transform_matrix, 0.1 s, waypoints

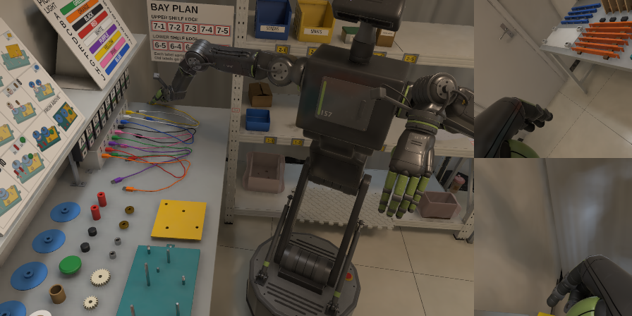R -114 -882 28, 14 -71 -69, -96 -27 8, 11, tips 15 28 125, 15 65 126, 7 44 74, -10 40 66, -21 39 59. L 460 177 373, 0 0 -100, -100 0 0, 96, tips 15 12 123, 21 -106 124, 4 -106 125, -13 -107 122, -28 -104 102. Base. Camera 1153 124 889, -73 -32 -60, -44 90 6
right matrix: 0.248 -0.958 0.143 -0.114 -0.651 -0.274 -0.707 -0.882 0.717 0.083 -0.692 0.028; gripper: 0.011; thumb: 0.015 0.028 0.125; index: 0.015 0.065 0.126; middle: 0.007 0.044 0.074; ring: -0.010 0.040 0.066; little: -0.021 0.039 0.059
left matrix: 0.001 -1.000 -0.002 0.460 -1.000 -0.001 0.001 0.177 -0.001 0.002 -1.000 0.373; gripper: 0.096; thumb: 0.015 0.012 0.123; index: 0.021 -0.106 0.124; middle: 0.004 -0.106 0.125; ring: -0.013 -0.107 0.122; little: -0.028 -0.104 0.102
base: 0.000 0.000 0.000

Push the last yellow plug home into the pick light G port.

right matrix: 0.247 -0.959 0.137 -0.115 -0.654 -0.270 -0.707 -0.885 0.715 0.085 -0.694 0.020; thumb: 0.014 0.028 0.125; index: 0.015 0.066 0.126; middle: 0.007 0.044 0.075; little: -0.022 0.039 0.060
left matrix: 0.001 -1.000 -0.001 0.460 -1.000 -0.001 -0.001 0.177 0.001 0.001 -1.000 0.372
base: 0.000 0.000 0.001
